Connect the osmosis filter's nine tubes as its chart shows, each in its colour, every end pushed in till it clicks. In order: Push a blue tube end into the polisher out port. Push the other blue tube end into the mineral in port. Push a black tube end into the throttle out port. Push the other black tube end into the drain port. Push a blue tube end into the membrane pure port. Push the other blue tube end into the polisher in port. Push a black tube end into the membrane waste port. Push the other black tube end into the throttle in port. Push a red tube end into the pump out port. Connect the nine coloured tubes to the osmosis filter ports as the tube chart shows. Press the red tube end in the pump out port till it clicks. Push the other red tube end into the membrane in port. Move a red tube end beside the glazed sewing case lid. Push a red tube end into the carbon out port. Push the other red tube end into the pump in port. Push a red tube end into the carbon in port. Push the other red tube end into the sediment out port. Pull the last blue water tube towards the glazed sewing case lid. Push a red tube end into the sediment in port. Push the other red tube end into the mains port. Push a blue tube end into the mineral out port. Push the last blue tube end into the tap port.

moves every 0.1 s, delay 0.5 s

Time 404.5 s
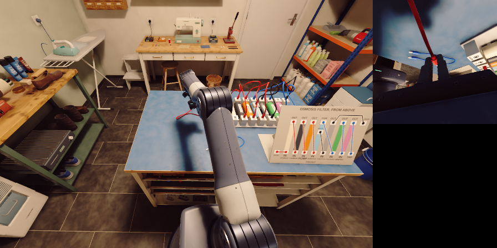C548 R529647394540586468546512588012e524573334

R516485498492484503500
R515487498492484503500
R515487499492484503500
R514486498492484503500
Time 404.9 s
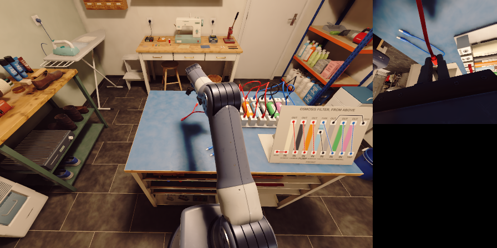C548 R537639393544584468522524595012e528567332

R514487498491484503500
R513488498491484503500
R513488499491484503500
R513488498490485503500
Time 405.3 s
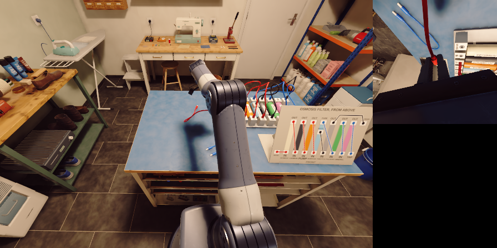C548 R544633393547583470496536593012e531564330

R512489498490485503500
R512489499490485503500
R512488498490485502500
R512488498490485502500
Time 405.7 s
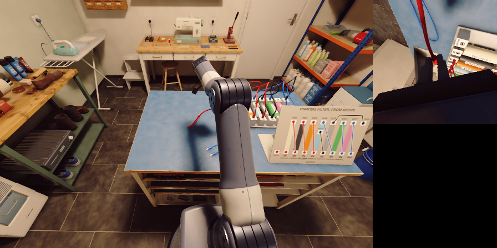C548 R550627393551581471472548583012e533562328

R511490498491486503500
R507494499494491502500
R503497499
hold
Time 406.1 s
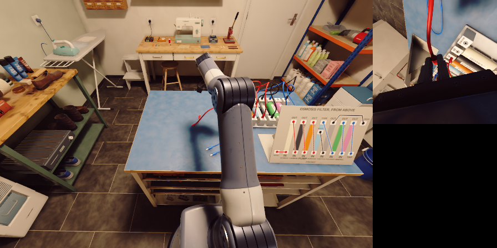C548 R555623393554579470452557567012e534561327

hold
hold
hold
R500500498
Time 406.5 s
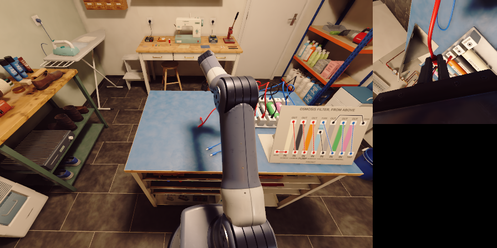C548 R558619393557577471441563551012e535560326

hold
hold
hold
R505495499496493501500
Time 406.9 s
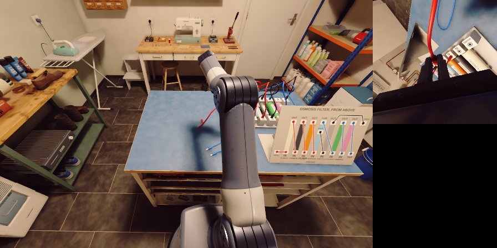C548 R558619393557577471441563551012e535560326

R510490499491487502500
R512488499489485503500
R512489499489485503500
R511489498489486502500
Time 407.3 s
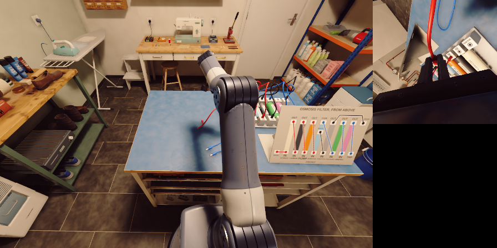C548 R558620392557577471441563551012e535559326

R511489498488486502500
R511490498488486503500
R511491498488486503500
R511490498488486502500
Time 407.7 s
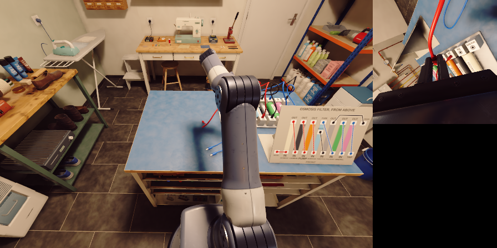C548 R562616393559575472431566531012e536559326

R510490498488487502500
R510490498487487502500
R510490498487487502500
R510490498487487503500
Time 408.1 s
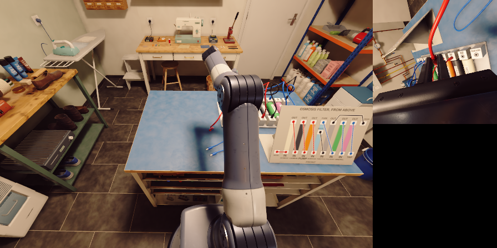C548 R567612392563573472425566503012e537558325

R510490498487487503500
R510490498487487502500
R510490498487488502500
R510491498486488503500
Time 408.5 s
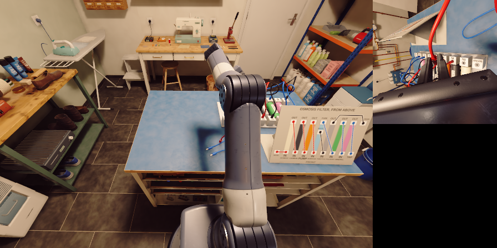C548 R571608392566569471425561475012e538557325

R510491498486488503500
R509491498486488503500
R509490497486488503500
R510490497486488503500
